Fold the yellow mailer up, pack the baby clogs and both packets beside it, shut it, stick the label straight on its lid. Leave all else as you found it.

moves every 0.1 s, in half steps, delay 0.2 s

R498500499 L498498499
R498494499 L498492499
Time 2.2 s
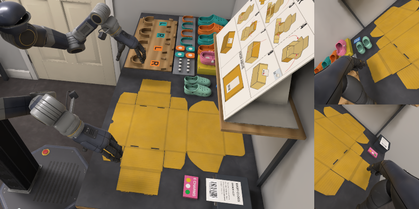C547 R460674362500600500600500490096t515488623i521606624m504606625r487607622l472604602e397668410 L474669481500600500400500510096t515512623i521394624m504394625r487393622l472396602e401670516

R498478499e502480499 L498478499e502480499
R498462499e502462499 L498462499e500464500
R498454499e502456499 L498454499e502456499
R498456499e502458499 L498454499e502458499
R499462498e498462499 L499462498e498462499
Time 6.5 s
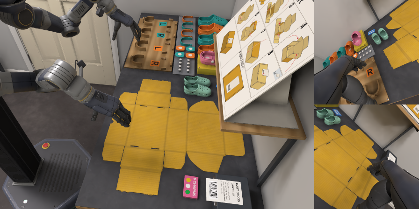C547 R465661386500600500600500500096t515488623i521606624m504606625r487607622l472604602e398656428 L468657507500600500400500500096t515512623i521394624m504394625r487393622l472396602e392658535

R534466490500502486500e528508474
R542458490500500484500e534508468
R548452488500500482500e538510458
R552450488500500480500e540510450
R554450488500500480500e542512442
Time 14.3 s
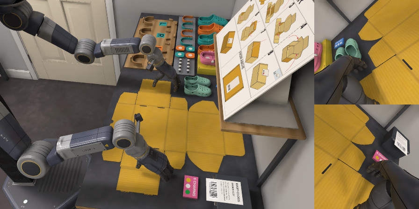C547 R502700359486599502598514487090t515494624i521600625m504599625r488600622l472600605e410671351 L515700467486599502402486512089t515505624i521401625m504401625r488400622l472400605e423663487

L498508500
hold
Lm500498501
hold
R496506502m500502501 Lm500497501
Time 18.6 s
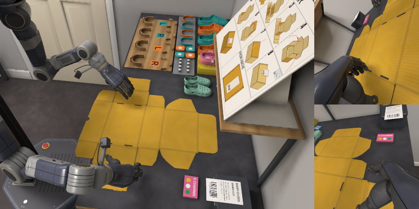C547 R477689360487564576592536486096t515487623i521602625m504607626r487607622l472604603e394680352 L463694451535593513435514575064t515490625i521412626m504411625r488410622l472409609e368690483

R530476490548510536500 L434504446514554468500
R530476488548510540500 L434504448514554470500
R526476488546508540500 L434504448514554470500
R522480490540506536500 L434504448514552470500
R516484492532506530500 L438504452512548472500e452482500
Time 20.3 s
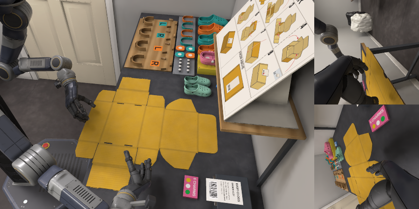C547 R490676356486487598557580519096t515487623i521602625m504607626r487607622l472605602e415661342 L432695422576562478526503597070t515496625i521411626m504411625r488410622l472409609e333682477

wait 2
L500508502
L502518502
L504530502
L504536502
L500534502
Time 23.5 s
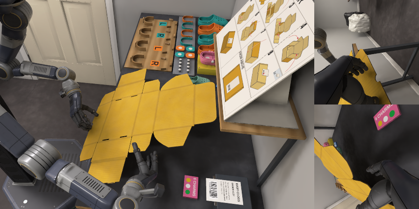C547 R496679367487486598556581519096t515487623i521602625m504607626r487607622l472605602e417661346 L433710423576562478526502597070t517496625i521411626m504411625r488410622l472409609e330681477

R528508556 Lt501500500
R526506552 L500500500500500500500
R518504540
R510502526
R504500512 Lt500499500
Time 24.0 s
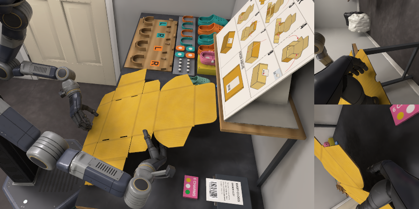C547 R504681381487486598556581519096t515487623i521602625m504607626r487607622l472605602e422659352 L433710423576562478526502597070t516496624i521411626m504411625r488410622l472409609e330681477

hold
hold
hold
R494500502500502498500 Lt500499500
R492500504500504496500e480526500 L500500502
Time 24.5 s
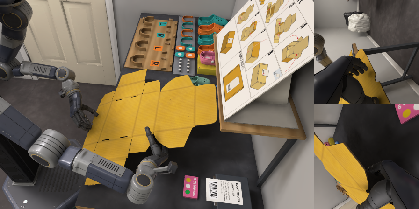C547 R505681383487486598556581519096t515487623i521602625m504607626r487607622l472605602e423658354 L433710423576562479526502597070t516496624i521411626m504411625r488410622l472409609e330681477

R486500506498508494500e466542504 L500498502t499499500
R480498508498512492500 L500496502
R478498508498514490500 L500494502
R478498508498512488500 L500492502
R484498508498508492500 L500488502
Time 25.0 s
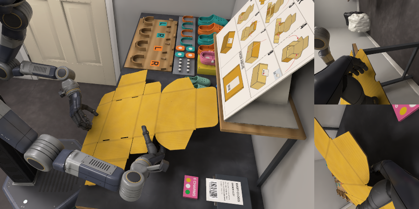C547 R502682385494488599561578514096t515487623i521602625m504607626r487607622l472605602e416667355 L433710423576562478526502597069t515495624i521411626m504411625r488410622l472409609e330681477

R488500506500506496500 L500482500t500501500
L504476500
R496498502500500498500 L512472500
Ri500504499 L528470498
Ri500505498 L544472494
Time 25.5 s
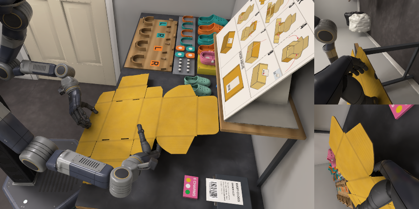C547 R499682386499489599566575509096t515487623i521602625m504607626r487607622l472605602e408675359 L434705423576562478526502597069t515495624i521411626m504411625r488410622l472409609e331681477

Ri500505498 L558476492
L566478492
L566484492
R498498500 L564490494
L554498494
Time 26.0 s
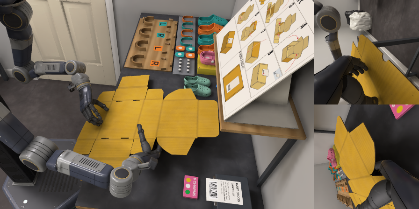C547 R499682386499489599566575509096t515487623i521608623m504607626r487607622l472605602e408675359 L448699421576562478526502597070t515495624i521411626m504411625r488410622l472409609e348688480

R496500500498500498500i500499501 L540506496
R492500502498498494500 L524514498
R488502502498496490500i500498501 L514518498
R486504500496494486500i501498501 L508522500
R486506500496492484500 L506524500
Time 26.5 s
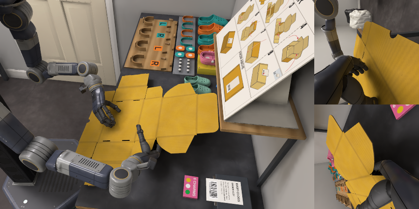C547 R499682386497490599568573509096t515488623i521607624m504607626r487607622l472605602e407675359 L460700420576562478526502597070t513496624i521410626m504411625r488410622l472409609e363690482

R486506502496492484500 L506526502t503500501i501501500
R486504502496494486500i500498501 L506528502t504499501i502501500
R488502502496496490500i500497501 L506526502t505499501
R492500502496496492500 L506524502t505499500
Ri500497501 Lt504500500i503502500
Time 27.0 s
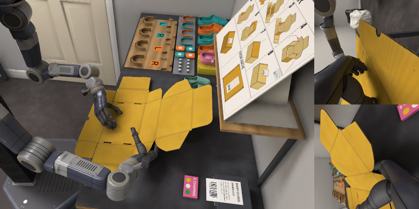C547 R495684386490494599576564511096t515488623i521607624m504607626r487607622l472605602e406676359 L461703419576561477527503596070t512496625i518410625m504411625r488410622l472409609e363690482

Lt503496500i503504501m500501500
Lt503493501i503505501m500502500
Lt503495501m500501500
Lt503498500i503503501
R492496500496496494500 Lt503500500m500499500
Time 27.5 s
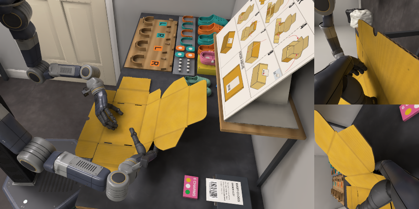C547 R494685386488495599578562512096t515488623i521606624m504607626r487607622l472605602e406676359 L462704419576561477526504596068t512494625i518409625m504412625r488410622l472409609e363690482

R486494500492492486500
R476492498486486476500 Lt503500500
R468488498482478468500 Lt503501500i503502500
R462488496480474464500i501498500
R460490496480472462500
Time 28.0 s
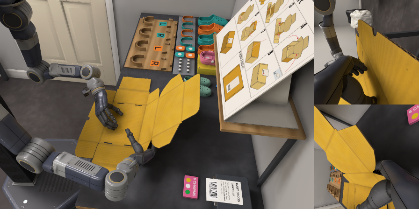C547 R490684385480504598584552515096t515488623i521606624m504607626r487607622l472605602e405676358 L462704419576561476527504596068t512494624i518410625m504412625r488410622l472409609e364690482

R460496498482472460500i501496501
R460500500484474458500i500492503
R458508500484476456500i499489504
R458514500484476456500i499489503 L498514502504500500500
R462518502482476458500i498490503 L496514504502500494500
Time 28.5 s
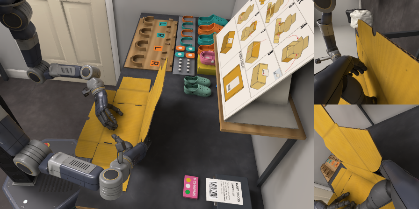C547 R480683384464532588593522530096t515488623i523607624m504607626r487607622l472605602e403677357 L462704419576561476527504596068t512494624i518410625m504411625r488410622l472409609e364690482

R466518500480474460500 L496516506500500490500i503501501
R472518498480472462500i498494501 L494516506500500486500
R480516498480470462500 L494516506500500486500
R488514498482468460500i499496501 L494516506500500488500
R498510498484466458500 L494516506500500490500
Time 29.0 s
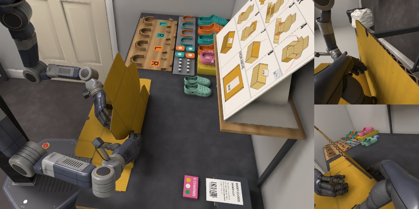C547 R471689383463560570586493551096t515488623i521600626m504607626r487607622l472605602e399680357 L462704420581553475527504596068t512494624i517409625m504411625r488410622l472409609e360690481

R504510498486462456500i499496501 L494514504500500492500
R506508498488460454500i499497500 L494514504502500494500
R506508496490460454500 L494512504502500496500
R506508496490462456500i500498500 L494512504502500496500
R504510496490462456500i500496501 L494512504502500496500
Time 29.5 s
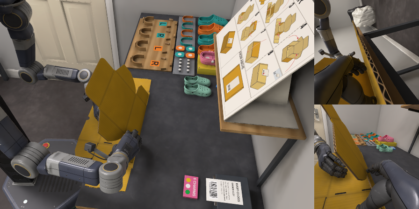C547 R472693381472582550556472578096t515487623i520600626m504607626r487607622l472605602e402677355 L461705420586545474528504596069t512493624i517408625m504411625r488410622l472409609e355689480

R502512496490464460500i500494502 L494512504502500496500
R500516498494472470500i500493502 L496512504502502496500
R498520500498478482500i501495501
R496522500500482492500
R494526500498484498500
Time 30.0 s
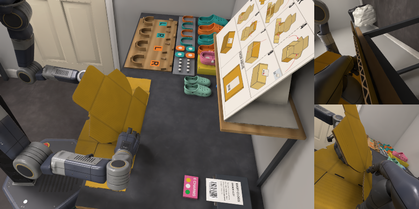C547 R473697380489592538517464592096t515487623i520599626m504607626r487607622l472605602e406674353 L461705420587540473528504596069t512493624i517408625m504411625r488410622l472409609e353689480

R490528504492484500500i502493502
R488528510484484500500i502490503
R488530512482486502500i503488503 L496510502
R488530514482488502500
Rt498499500i504486504
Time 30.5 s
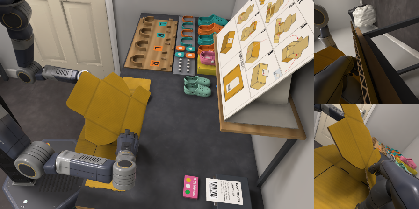C547 R473699379488594533504467594096t517489623i517605624m504607626r487607622l472605602e409671352 L461705420587540473528504596069t512494624i517408625m504411625r488410622l472409609e353689480

Ri505485504
Ri507485505
hold
Rt498500500i508485504
Ri507486504
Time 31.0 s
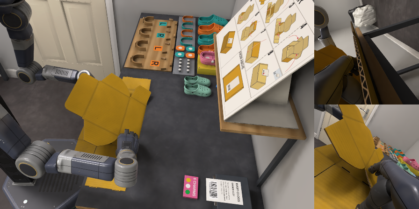C547 R473699379488594531502469595096t516488623i517606624m504607626r487607622l472605602e410671352 L461705420587540473528504596069t512494624i517409625m504411625r488410622l472409609e353689480

hold
R486526510488494502500i508486504
Ri508485504
hold
Ri509485504
hold
Ri509485504
Ri510485504
hold
Ri510485504
R486526510t498501500i511485504
hold
Ri511484504
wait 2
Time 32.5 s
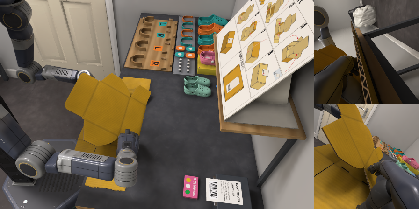C547 R473699379488594531503469595096t515488623i520606624m504607626r487607622l472605602e410671352 L461705420587540472528504596069t512494624i517409625m504411625r488410622l472409609e353689480

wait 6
Rt498501500
Rt498502500
hold
hold
Rt499503501
hold
Rt499503501
Rt499504500
Rt500503500
Rt500503500
Rt501500500
hold
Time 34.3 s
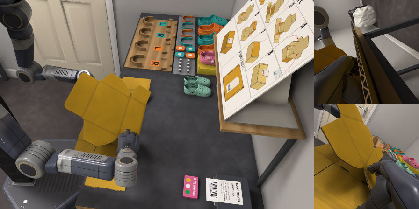C547 R473700379488594531503469595096t514491623i522606624m504607626r487607622l472605602e410671352 L461705420587540472529504596069t512495624i517409625m504411625r488410622l472409609e353689480

Rt501501501
hold
Rt501501500
Rt502501500
hold
Rt502502501
Ri508484504
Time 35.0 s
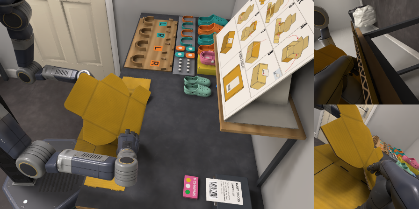C547 R473700379488594531503469595096t515491623i522606624m504607626r487607622l472605602e410671352 L461705420587540472529504596069t512494624i517409625m504411625r488410622l472409609e353689480

hold
Rt502501500
hold
Rt502501500
Ri507484504
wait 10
Ri506484504
hold
hold
hold
hold
hold
hold
hold
R486524508494496502500
R488520506498500504500t500501500
R492512504502506504500
R496504502504510504500
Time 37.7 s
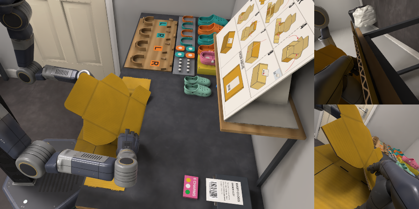C547 R473699379488594532503468595096t515490623i522605624m504607626r487607622l472605602e409671352 L461705420587540472529504596069t512494624i517409625m504411625r488410622l472409609e353689480

R496492502500512504500
R496480504496516508500t503503501e488506496
R496478504498522518500t501499501
R496482504504530530500t500497501i501496501
R496486504508536538500t499497500i500499500
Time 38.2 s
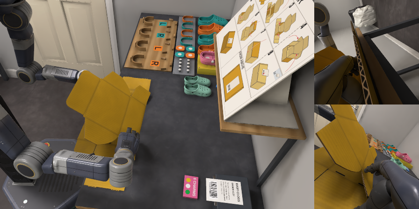C547 R473696380487593535518468593094t516491623i527594627m504607626r487607622l472605602e407673352 L461705420587540472529504596069t513494624i517409625m504411625r488410622l472409609e353689480

R494488506510540542500i499502499
R492490506510542544500i498504499
R492492504512542546500i497504499
R494492504512542546500
R496490506514542544500i497502500
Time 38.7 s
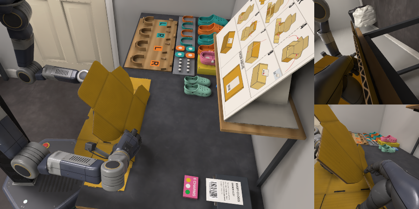C547 R471692382469581550560476576096t515488623i526595627m504607626r487607622l472605602e403676354 L461705420587540472529504596069t513494624i517409625m504411625r488410622l472409609e353689480

R500488506518542540500i497501500
R506488506520542538500i497502499
R516490506520540532500i498505499
R524492504520538526500i499507498
R528498496514536518500i500506499
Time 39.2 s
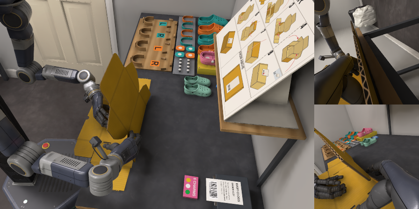C547 R472689384467557575590495543096t515488623i521598626m504607626r487607622l472605602e397681358 L461705420587540472529504596069t513494624i517409625m504411625r488410622l472409609e353689480

R526506484508532512500i501504499
R516512460502528504500
R506514436498526498500
R498514418494524494500
R492512412490520494500
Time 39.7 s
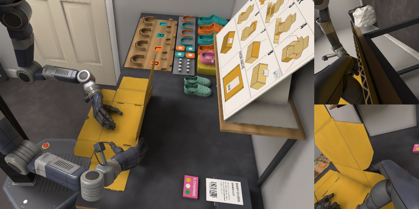C547 R478689378486547587599504514096t515488623i521606624m504607626r487607622l472605602e392683361 L461705420587540472529504596069t513494624i517409625m504411625r488410622l472409609e353689480

R490508428492514496500
R494504450494508498500
R496502476
R498500494
hold
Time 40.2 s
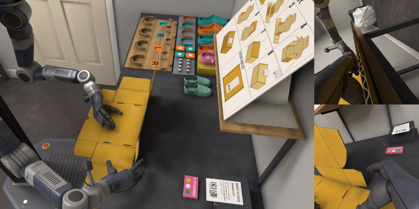C547 R477692360500552585600500499096t515488623i521606624m504607626r487607622l472605602e390684358 L461705420587540472529504596069t513494624i517409625m504411625r488410622l472409609e353689480

hold
hold
hold
R500500500
R502500500
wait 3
R486496504494496496500t500508501i500495501m500494499r500495500l500496502 L494504502t502501500i502502500m500499500
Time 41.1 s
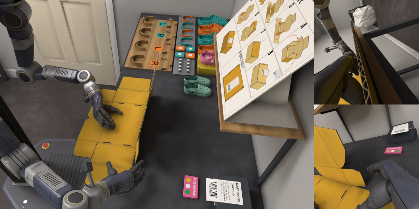C547 R478692359500552585600501500096t515488623i521606624m504607626r487607622l472605602e390683358 L461705420587540472529504596069t513494624i517409625m504411625r488410622l472409609e353689480

R472492506486492490500 L486496506t502496500i504504500m500504500r500504500l500504501
R452486508474486484500i500494501m500495500r500496500 L468484516t502489500i504512500m500512500r500512500l500512501
R436480514466478480500t500502500i500498500r500495500l501498502 L446472530i503513500r500512500
R438484528464470478500t500506501i500496501m500497501l501497502 L426470546498498502500i500504500m500501500r500506500l500504499e420476468
R452490540466464478500t500500501i500498500m500497500 L418476558492498506500t502481497i499509499m500504499r500503500l500501499
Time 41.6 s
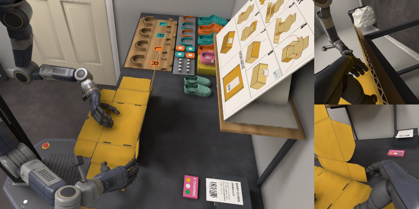C547 R470690360498564577599492508089t515496624i521600625m504601625r488602622l472601604e387685359 L456702422587541473529503596055t514488624i521417625m504419626r488418622l472418610e349688479

R476500554472458480500t500499500 L428482556480494512500t500499500i500502500m500502500
R494508568476454484500 L442490546468492522500t500495500i500505500m500505500
R502510574478452484500 L456496536458490532500t499508501i500499500m500501500
R504510576478450484500 L464500532450488536500i500499500
R504510574478452482500 L466502530448486538500m500499500
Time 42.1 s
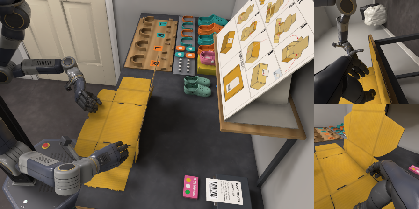C547 R462691373488584553586482548086t515497625i521597626m504598625r488598622l473598606e384686361 L438698435583547469522524595038t515478624i521425625m504424625r488423622l472421609e329680470

R506512572476454480500 L466500528448488538500
R510512568474456478500 L466500528448488536500
R516514566472460476500e526488496 L466504528448488536500e482486494
R520514562470462472500 L468512526450492536500e488492504
R520516560470464472500 L470520522452498536500
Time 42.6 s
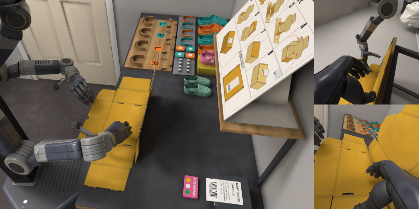C547 R464695391487596525553485583086t515496624i521597625m504598625r488598622l473598606e391684361 L428698442569555452495569572044t515483624i521423625m504423625r488423622l472421609e325676464

R518518558472466474500 L480528510458508530500
R518520550476470478500 L496534496466514524500
R516522536484478486500 L518528476480514516500
R514524522492488494500 L538514458494510510500
R512526510498496500500 L548504448504506506500
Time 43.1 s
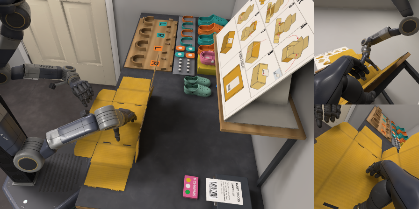C547 R471700406505600498522500598086t515496624i521597625m504598625r488598622l473598606e399681362 L423705444551549429474587542044t515483624i521423625m504423625r488423622l472421609e327678466

R510524504500500502500 L548498450506502504500
R506522500500500504500 L538496462504500502500
R506524500m499500500 L526498476504500502500
R504524500i498501500 L514500488
hold
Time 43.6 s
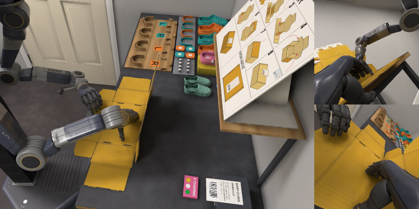C547 R473704408505600499517500598086t515496624i523596626m505597625r488598622l473598606e402679362 L434706432545552428472585544044t515483624i521423625m504423625r488423622l472421609e335683471

Ri496502500m499501501
L502500502
hold
Rt499501500i498501499
L504500500
